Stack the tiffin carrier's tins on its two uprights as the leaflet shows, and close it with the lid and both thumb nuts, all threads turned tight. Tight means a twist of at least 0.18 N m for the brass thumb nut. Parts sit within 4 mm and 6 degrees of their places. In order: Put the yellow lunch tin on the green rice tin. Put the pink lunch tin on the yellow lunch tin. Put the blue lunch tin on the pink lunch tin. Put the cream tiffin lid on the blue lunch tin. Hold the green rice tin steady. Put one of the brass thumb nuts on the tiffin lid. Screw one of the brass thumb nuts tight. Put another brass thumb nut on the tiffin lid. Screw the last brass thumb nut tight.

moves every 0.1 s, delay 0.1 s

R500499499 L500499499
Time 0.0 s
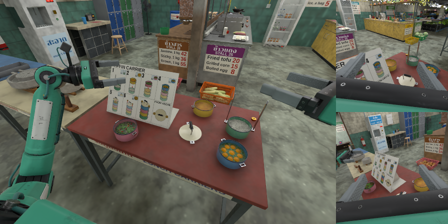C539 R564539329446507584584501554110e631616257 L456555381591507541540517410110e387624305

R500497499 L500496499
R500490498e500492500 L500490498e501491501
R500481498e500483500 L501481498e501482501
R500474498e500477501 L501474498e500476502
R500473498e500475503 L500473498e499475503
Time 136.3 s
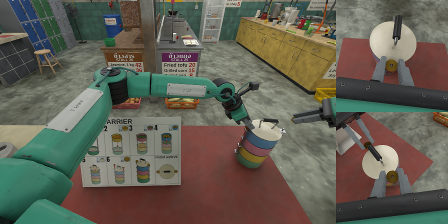C539 R622595352443571542559500581024e656577237 L586604358570571491487500401025e455555352

R509511492
R504505496
R500501498
hold
hold
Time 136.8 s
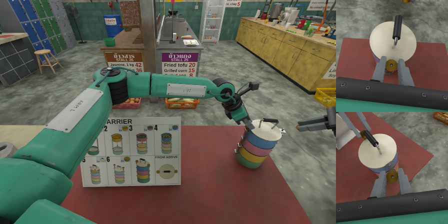C539 R624598350443571542559500581024e657578234 L586604358570571491487500401025e455555352

R491500504
R483502508
R479503510
R481502509
R485503507
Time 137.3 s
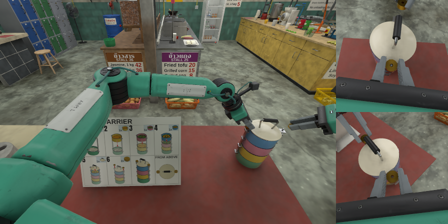C539 R617600353443571542559500581024e655579238 L586604358570571491487500401025e455555352

R490504504
R495506501
R497507500
R498507500
R499506499
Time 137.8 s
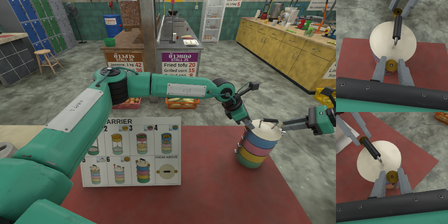C539 R614603355443571542559500581024e655581240 L586604358570571491487500401025e455555352

R499504499
hold
hold
R499500500500500500510
R499500500500500500506
hold
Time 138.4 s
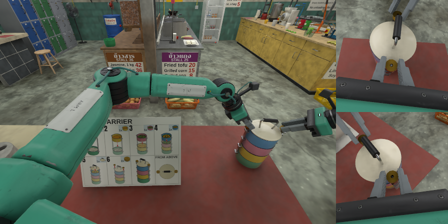C539 R615604355443571542559500581034e655581239 L586604359570571491487500401025e456555352

hold
R499498499498500497500
R499498499494500492500
R498498499491500488500
R499497499490500486500
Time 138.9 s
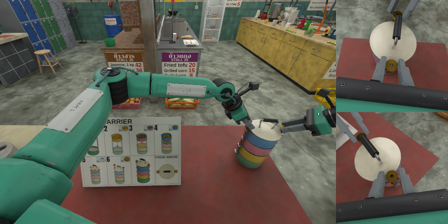C539 R614605355450579536559500581030e654578243 L586604358570571491487500401025e455555352

R500497498489500485500
R499497498488500485500
R499497498488500485500
R500497499489500485500
R500496498489500484500
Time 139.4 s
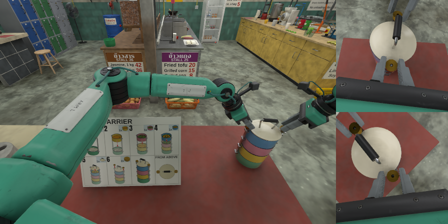C539 R615604354472594520559500581030e651571255 L586604358570571491487500401025e456555352

R500496498489500484500e489483525
R500495498489500486500e488483525
R500495498490500487500
R499496499493497490500
R499495499497492495500
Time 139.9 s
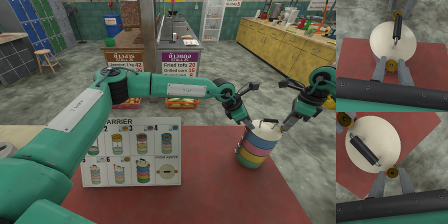C539 R616602353498600502559500581030e646563265 L586604358570571491487500401025e456555352

R499496499499479499500
R499497499500463500500
R498499500501453500500
R498499500501450500500
R499499499500449500500
